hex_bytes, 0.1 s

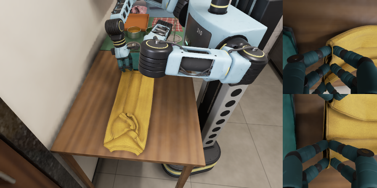R -83 559 715, 19 97 -14, -12 -12 -99, 0, tips 18 -9 128, 19 5 126, -19 7 128, -19 -8 128. L 29 558 697, -27 96 -9, -9 -12 -99, 0, tips 18 10 129, 19 -6 128, -19 -7 129, -19 8 129. Base. Camera 658, -1 72 69, 100 2 0

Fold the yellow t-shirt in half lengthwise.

800800800800800800FFF8008008008008008008008008008008008008017FB7F9800800800FFF800800800800800800800800800800800800800800800
